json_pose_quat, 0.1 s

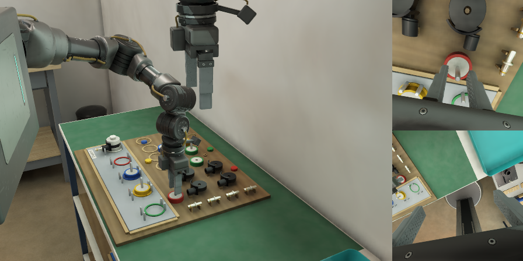R 456 -31 1308, 0 0 -100, 0 -100 0, 110. L 456 325 877, -1 0 -100, 25 -97 0, 30. Base. Camera 317 -689 1539, 18 89 -42, 98 -21 -1
{"right": {"position": [0.456, -0.031, 1.308], "rotation": [0.000, 1.000, 0.000, 0.000], "gripper": 0.110}, "left": {"position": [0.456, 0.325, 0.877], "rotation": [0.000, 0.992, 0.126, -0.003], "gripper": 0.030}, "base": [0.000, 0.000, 0.000]}

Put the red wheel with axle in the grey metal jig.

{"right": {"position": [0.456, -0.030, 1.308]}, "left": {"position": [0.456, 0.325, 0.871], "rotation": [0.001, 0.992, 0.126, -0.001]}}
